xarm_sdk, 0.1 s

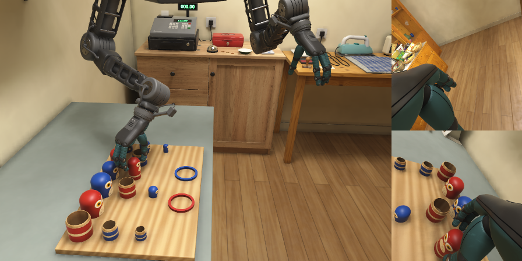R 343 -390 877, -1 1 -100, 22 -98 -1, 52, tips 15 13 124, 24 80 126, 6 80 125, -10 40 66. L 490 146 1104, 0 0 -100, -100 0 0, 96, tips 15 12 123, 21 -106 124, 4 -106 125, -13 -107 122. Base. Camera 1116 -647 1405, -75 47 -47, 52 85 1
right.set_servo_cartesian([343.3, -389.8, 877.2, -179.5, 0.4, 12.7])
right.set_gripper_position(457)
right.move_thumb(15.4, 13.3, 124.5)
right.move_index(24.0, 79.8, 125.8)
right.move_middle(6.3, 80.1, 125.1)
right.move_ring(-9.8, 39.9, 65.8)
left.set_servo_cartesian([489.8, 146.0, 1104.1, -180.0, 0.0, -90.0])
left.set_gripper_position(850)
left.move_thumb(15.0, 12.0, 123.1)
left.move_index(21.1, -105.6, 124.2)
left.move_middle(4.0, -106.2, 125.3)
left.move_ring(-12.6, -106.9, 121.5)
base.move(0.0, 0.0, 0.0)

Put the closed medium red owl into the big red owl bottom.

right.set_servo_cartesian([342.7, -390.0, 875.3, -179.6, 0.3, 12.7])
right.set_gripper_position(456)
right.move_thumb(15.4, 13.4, 124.5)
right.move_index(23.2, 79.7, 125.2)
right.move_middle(6.3, 80.2, 125.1)
right.move_ring(-9.8, 40.1, 65.7)
left.set_servo_cartesian([489.8, 145.9, 1103.9, -180.0, 0.0, -90.0])
base.move(0.1, 0.0, 0.0)
